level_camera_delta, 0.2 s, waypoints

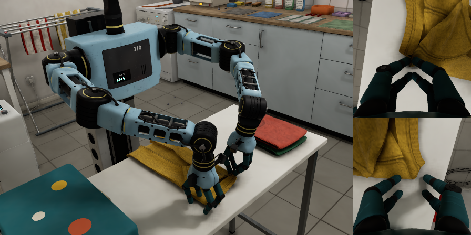R 33 660 722, -4 100 4, 69 6 -72, 42, tips 19 -29 131, 19 30 131, -19 29 131, -19 -29 131. L 146 653 860, -22 97 -3, -84 -18 51, 0, tips 19 6 131, 19 -9 132, -19 -4 131, -19 4 131. Base. Camera 688, -3 47 88, 100 6 0

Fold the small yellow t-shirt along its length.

R503508500500500500501t500499500i500500500m500500500r500500500 L499500500501501500500t500468477i500546458m500542460r500457459 B500500500
